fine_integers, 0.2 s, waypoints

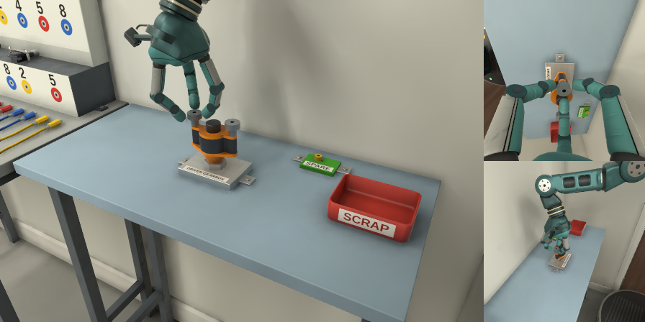R 472 273 118, 13 -4 -99, 95 -26 14, 33, tips 0 -25 152, 22 12 152, -21 12 152. Base. Camera 54 -204 393, 64 56 -52, 66 -75 -1
47233,27279,11817,24120,18349,1261,3327,0,-2540,15212,2156,1245,15227,-2123,1226,15243,0,0,0

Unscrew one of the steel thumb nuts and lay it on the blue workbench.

47184,27145,11776,29698,5052,362,3349,0,-2558,15217,2117,1191,15248,-2163,1218,15253,76,0,1
